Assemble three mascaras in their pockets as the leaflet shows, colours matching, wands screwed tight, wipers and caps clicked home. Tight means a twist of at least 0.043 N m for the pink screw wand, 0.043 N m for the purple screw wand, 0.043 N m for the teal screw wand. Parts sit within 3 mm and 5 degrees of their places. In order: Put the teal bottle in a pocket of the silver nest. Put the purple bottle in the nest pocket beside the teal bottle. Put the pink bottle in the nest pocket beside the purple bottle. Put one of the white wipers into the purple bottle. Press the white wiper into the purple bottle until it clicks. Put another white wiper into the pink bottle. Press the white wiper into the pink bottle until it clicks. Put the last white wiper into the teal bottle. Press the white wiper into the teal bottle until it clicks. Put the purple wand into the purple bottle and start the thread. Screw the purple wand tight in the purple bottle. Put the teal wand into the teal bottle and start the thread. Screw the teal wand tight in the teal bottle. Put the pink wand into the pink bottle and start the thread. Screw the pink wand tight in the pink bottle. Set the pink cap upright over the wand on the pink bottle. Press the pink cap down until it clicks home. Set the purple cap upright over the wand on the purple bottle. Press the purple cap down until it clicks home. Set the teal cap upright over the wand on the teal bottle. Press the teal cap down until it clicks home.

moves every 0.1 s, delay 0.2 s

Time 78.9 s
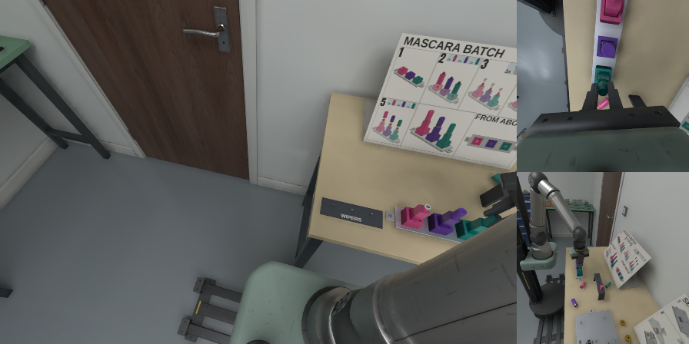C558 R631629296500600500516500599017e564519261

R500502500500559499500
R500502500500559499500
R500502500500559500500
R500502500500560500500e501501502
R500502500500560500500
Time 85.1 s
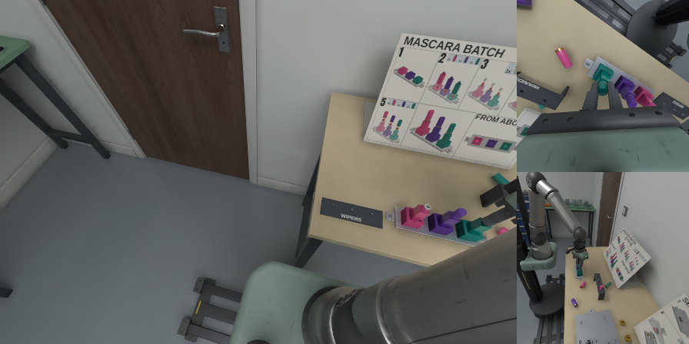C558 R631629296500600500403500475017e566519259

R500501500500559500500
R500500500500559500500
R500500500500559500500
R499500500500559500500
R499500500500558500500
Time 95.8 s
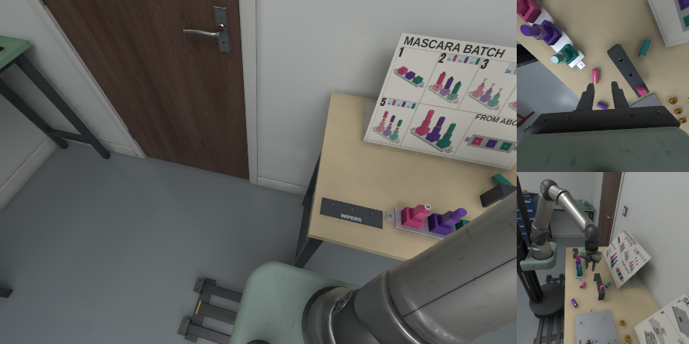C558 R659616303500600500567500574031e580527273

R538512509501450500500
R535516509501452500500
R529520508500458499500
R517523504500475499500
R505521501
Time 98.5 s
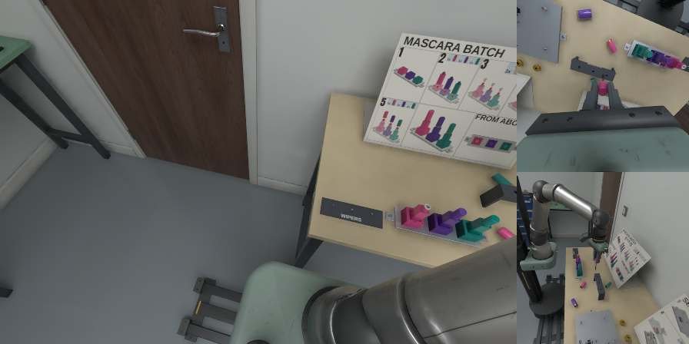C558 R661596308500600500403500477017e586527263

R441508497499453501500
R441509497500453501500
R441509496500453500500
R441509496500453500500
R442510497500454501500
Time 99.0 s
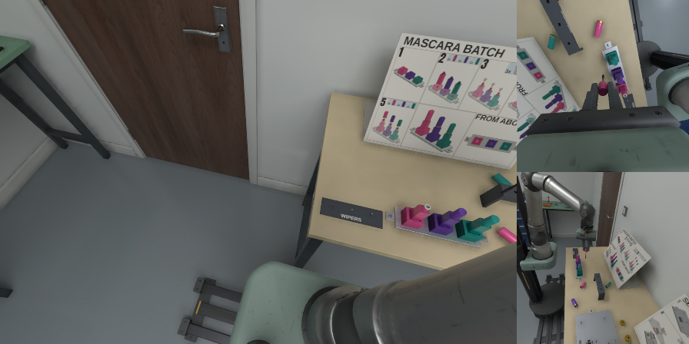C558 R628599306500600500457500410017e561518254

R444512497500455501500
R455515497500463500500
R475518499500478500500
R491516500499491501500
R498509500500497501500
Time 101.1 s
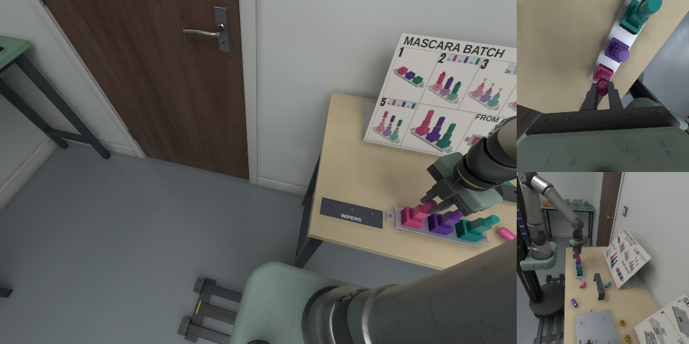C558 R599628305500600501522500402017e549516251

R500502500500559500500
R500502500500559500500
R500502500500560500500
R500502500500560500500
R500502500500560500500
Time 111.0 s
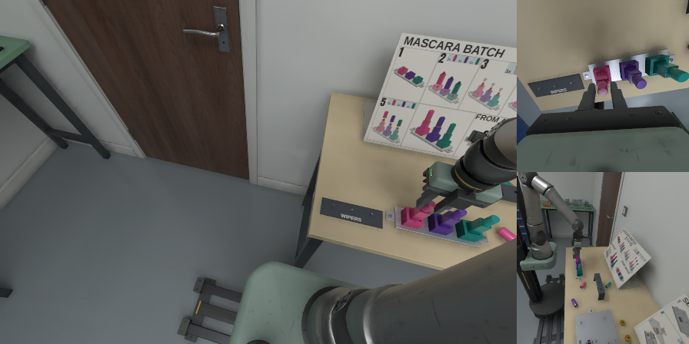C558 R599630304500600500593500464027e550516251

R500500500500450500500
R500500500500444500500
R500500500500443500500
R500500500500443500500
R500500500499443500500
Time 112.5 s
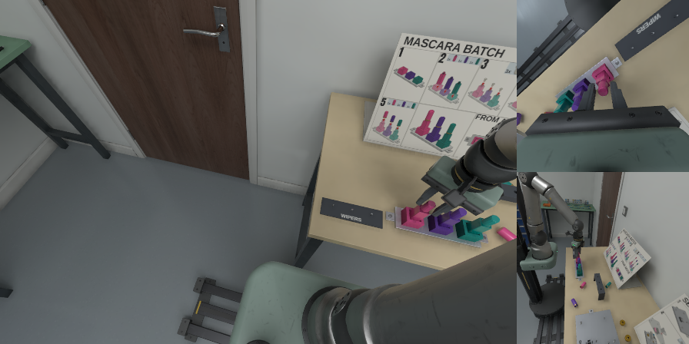C558 R599630304500600500423500564027e550516251

R500500500500443500500
R500500500500443500500
R500500500500443500500
R500500500500443500500
R500500500500443500500
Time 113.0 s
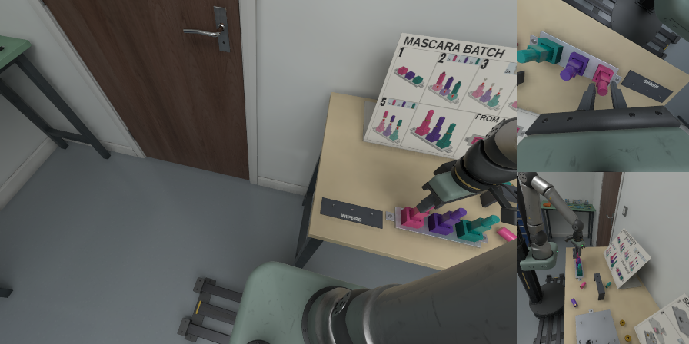C558 R599630304500600500407500462027e550516251

R500500500500443500500
R500500500500443500500
R500500500500443500500
R500500500500443500500
R500500500500453500500
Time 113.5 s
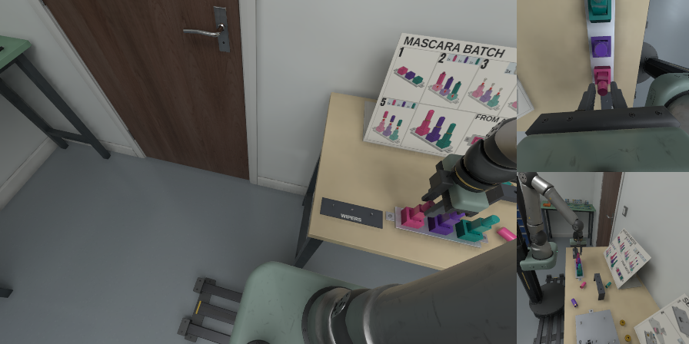C558 R599630304500600500490500400027e551516251

R500500500500475500500
R500500500500492500500
hold
hold
R500500500500501500483
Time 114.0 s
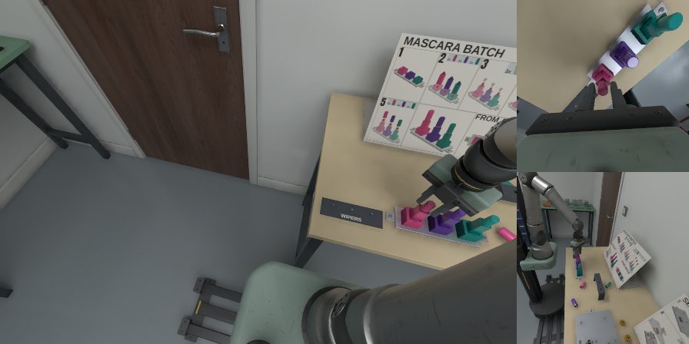C558 R599630304500600500554500416027e551516251

hold
hold
hold
R500500500500509500500
R500501500500531500504
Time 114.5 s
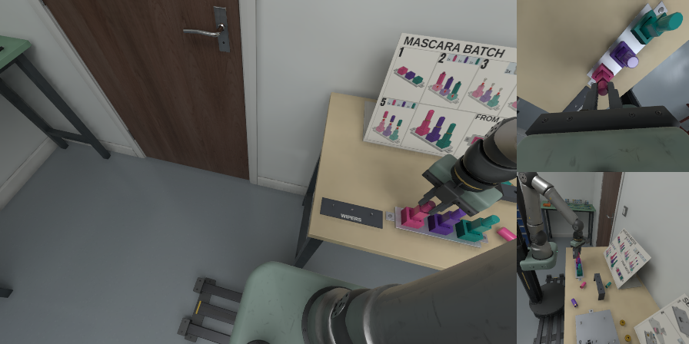C558 R599630304500600500553500415017e550516251

R500501500500549500500
R500501500500556500500
R501501500500557499500
R501501500500557499500
R500501500500557500500
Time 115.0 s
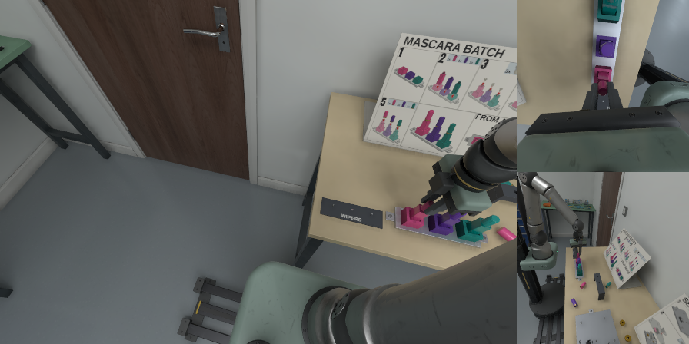C558 R599630304500600500481500402017e551516251

R500501500500557500500
R500501500500557500500
R500501499500557500500
R500501499500557500500
R500501500500558500500
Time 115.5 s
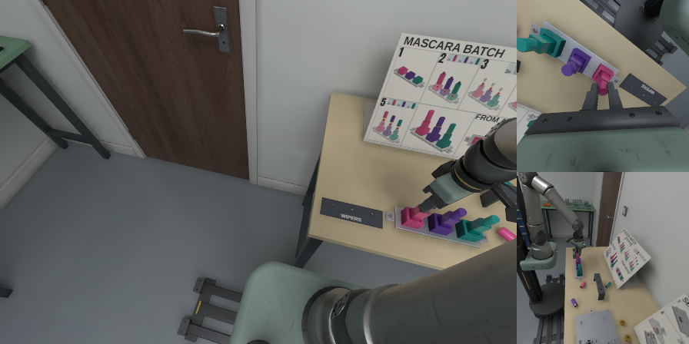C558 R599630304500600500404500470017e551516251

R500501500499558500500
R500501500499557500500
R500501499500557500500
R500501499500557500500
R500500500499557500500
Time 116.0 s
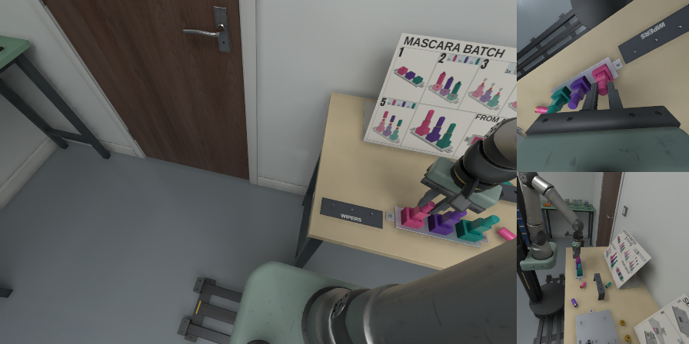C558 R599630304500600500430500571017e551516251

R500500500499557500500
R500500500500557500500
R500501499500557500500
R500501500500557500500
R500500500500557500500
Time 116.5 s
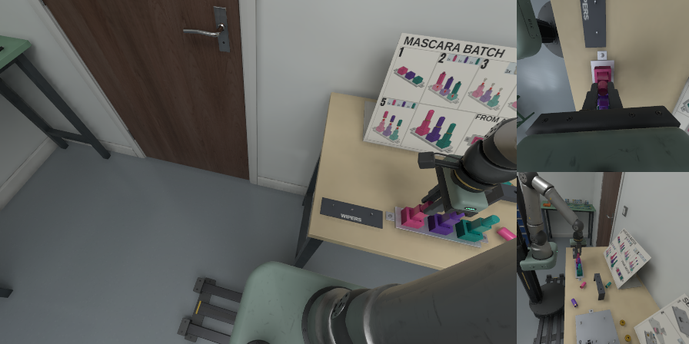C558 R599630304500600500540500591017e551516251

R500500500500557500500
R500500500500557500500
R500500500500557500500
R500500500500558500500
R500501500500549500500
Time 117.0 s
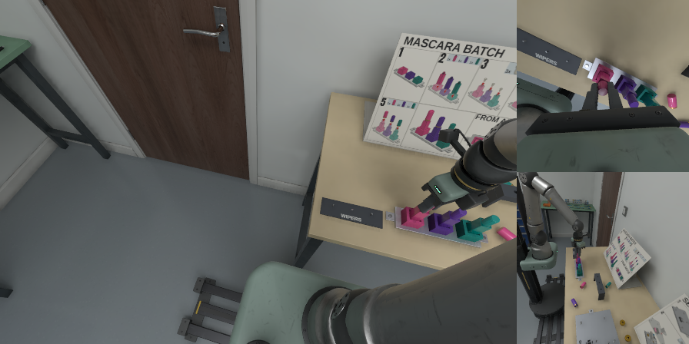C558 R599630304500600500598500518018e551516251

R500501500500526500500
R500500500500508500500
hold
hold
R500500500500500500515
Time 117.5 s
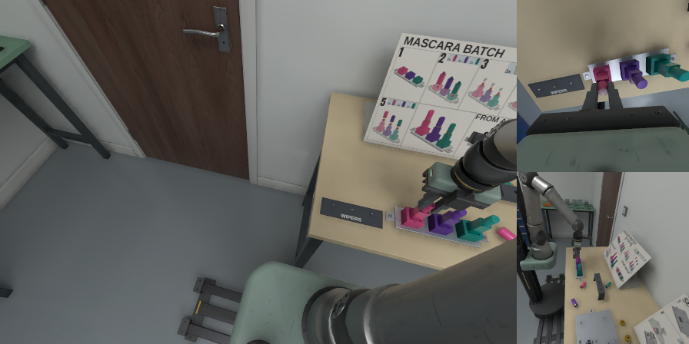C558 R599630304500600500593500463017e551516251

hold
hold
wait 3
R502485500499495499504
R506469499498490499500
R520461496497484499500
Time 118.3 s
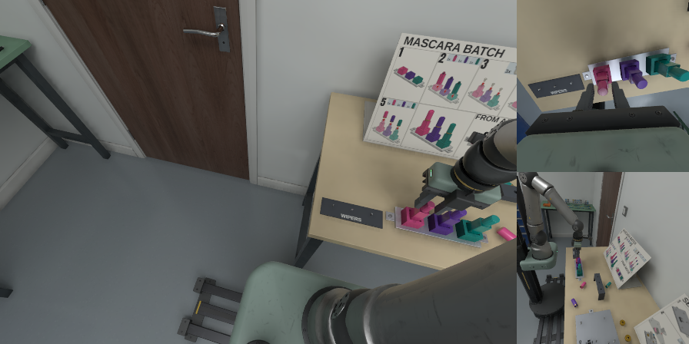C558 R599630304500600500593500463032e551516251

R538463493497479498500
R552477491496477498500
R559493488495477499500
R563506489495477500500
R562513488496477499500
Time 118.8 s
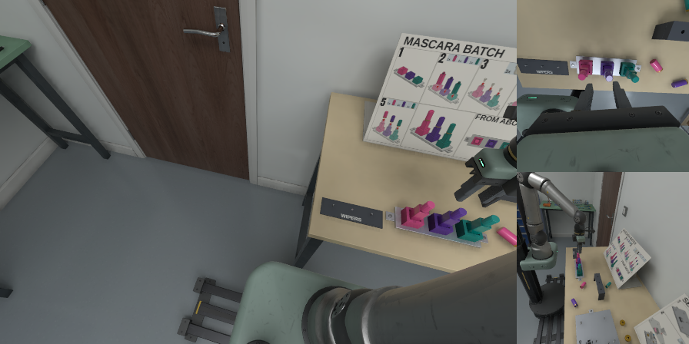C558 R614613302504600496600496495036e551516250

R560520488496477499500
R556527489495477499500
R546539491495477499500
R533546494495479500500
R518542497497486500500
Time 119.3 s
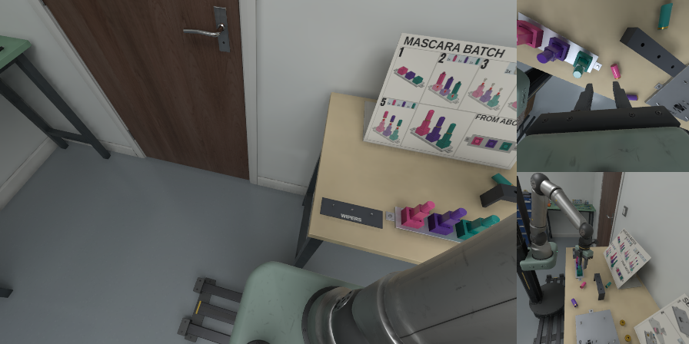C558 R647621295507599489592497538036e571522265

R507531500499492500500
R500516500
R500506500
R499502500500500499500
hold
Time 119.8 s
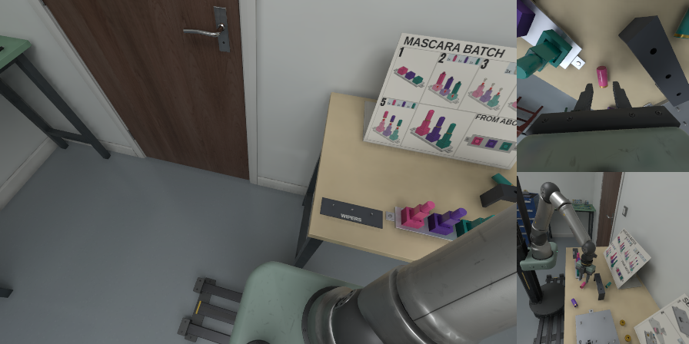C558 R656640294510599486581500559036e584528272

R500500500
hold
hold
hold
R499508500
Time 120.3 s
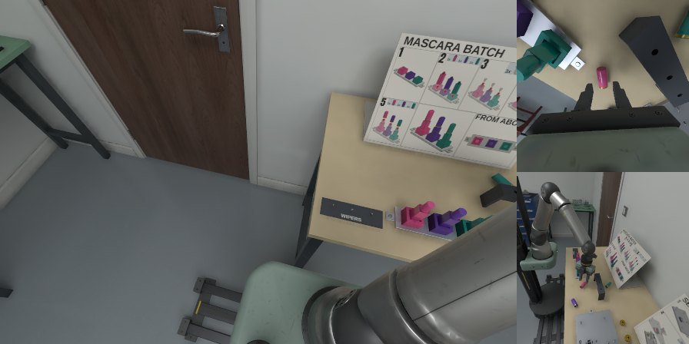C558 R656640294511598486581500559036e584528272

R499516500
R500520500e511507504
R500519500
R500516500
R500510501
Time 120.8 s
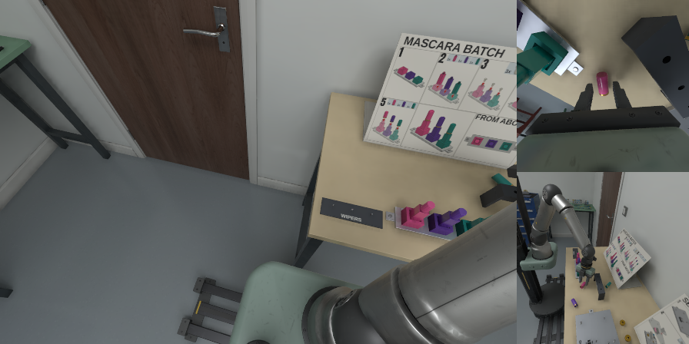C558 R656647294510598486581500559036e586530274

R500505500
hold
hold
hold
R500499500500500501463
hold
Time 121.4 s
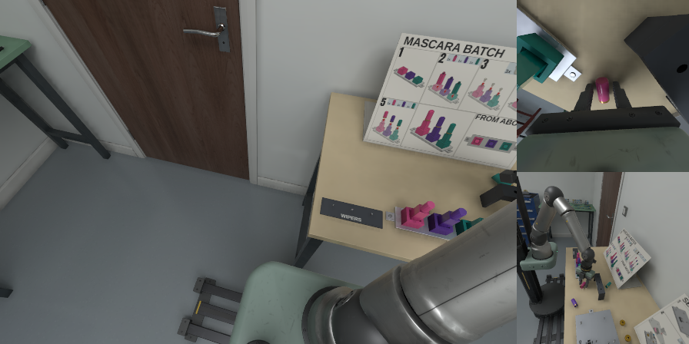C558 R656651294510598486581500559036e589532275

hold
hold
R499493500
R499480500
R495465501
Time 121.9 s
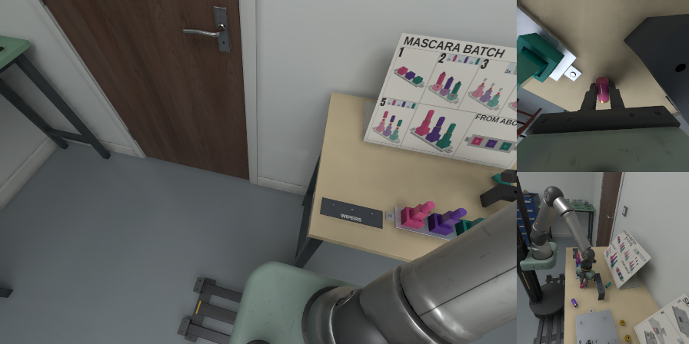C558 R656650294510599486581501559021e589532275

R487453503
R477449505
R467454506
R459464508509502504500
R453473510526505512500
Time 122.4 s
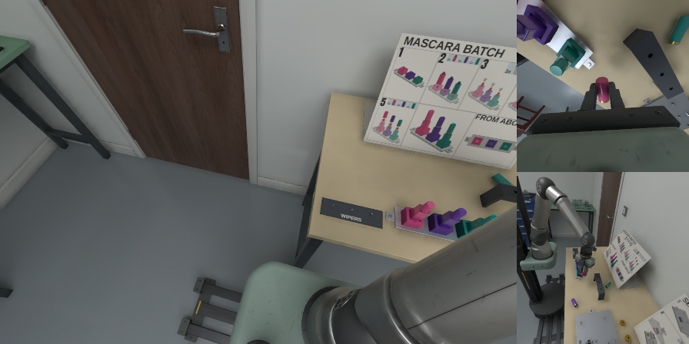C558 R646626296510599486581500559021e572522266

R451480510539506518500
R451485512544507521500
R451487513545507523500
R451487513546507524500
R451490513546506525500
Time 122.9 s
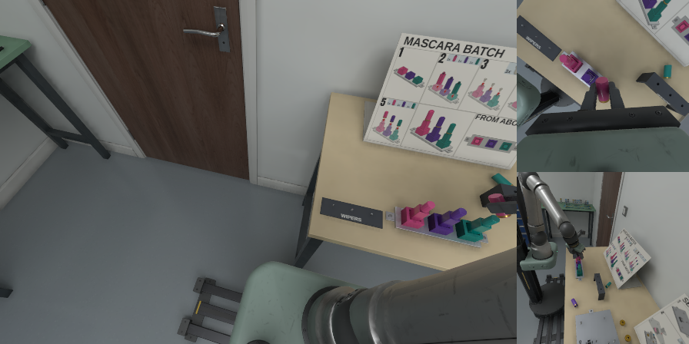C558 R622616301485589543587492548021e559517251

R453497512545504526500
R465505508538503521500
R483513504523503513500
R495516501510501506500
R499510500503500502500
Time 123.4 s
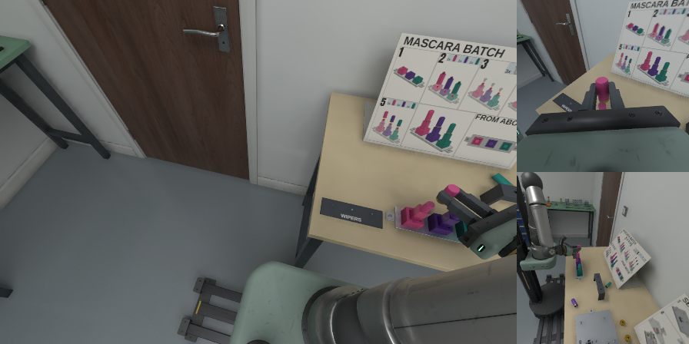C558 R598614306465524591593499536021e572520252

R500504500
hold
R500501500
hold
hold
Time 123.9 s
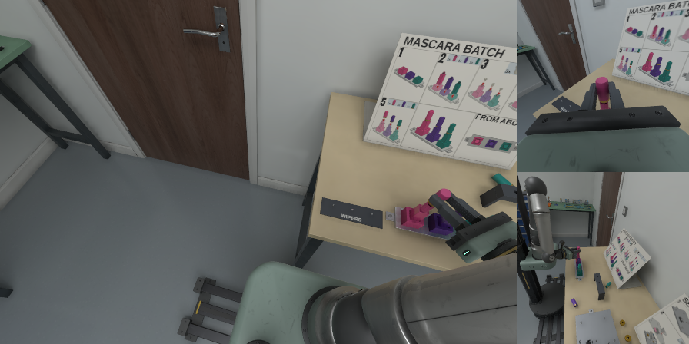C558 R598618307465518592593500536021e583524255

hold
R500501500
R500502500500500501500
R500503500
R500504499
R500505500
R500506500
R500506500
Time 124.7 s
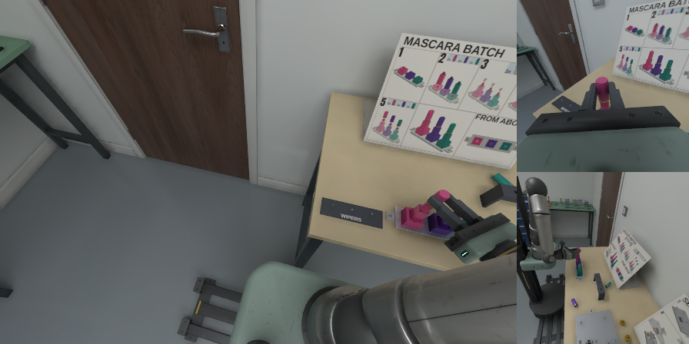C558 R598619306465518592593501536021e584525256

R500506500
R500505500
R500505500
R500506500
R500506500
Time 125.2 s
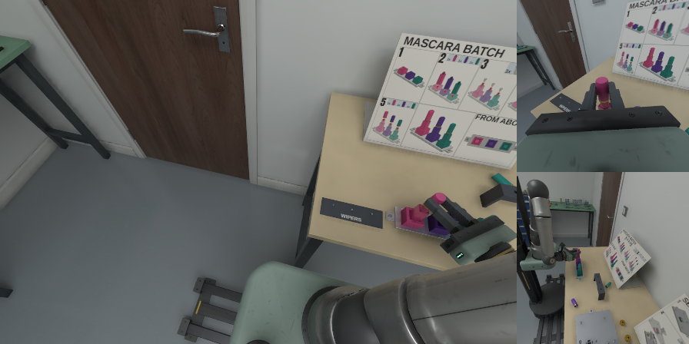C558 R598622306465518592593501536021e588527257

R500505500
R499506500
R499507500
R499509501
R500500501
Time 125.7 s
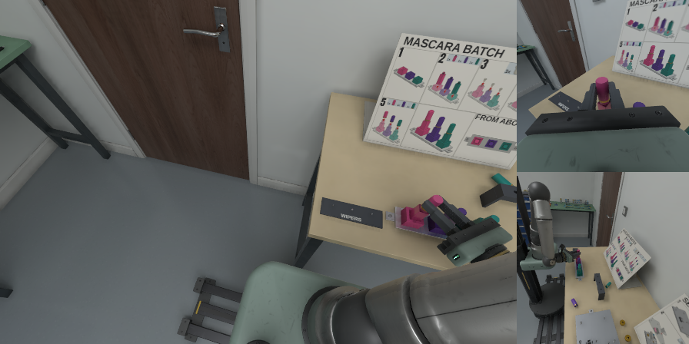C558 R598624306465517592593500536021e591529258

hold
hold
hold
R500500500501500500500
hold
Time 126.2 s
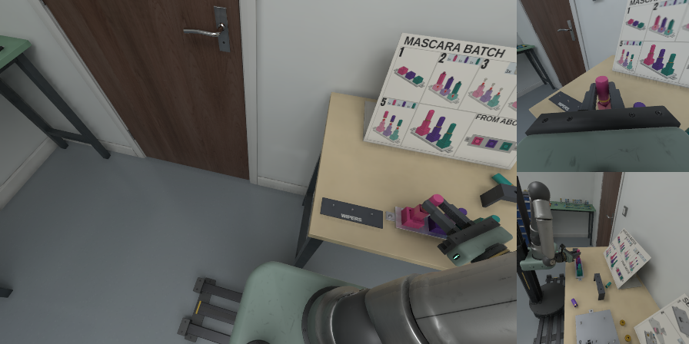C558 R598624306465518592593501536021e590528258

hold
R499501500499500500500
R500504500
R500505500
R500508500
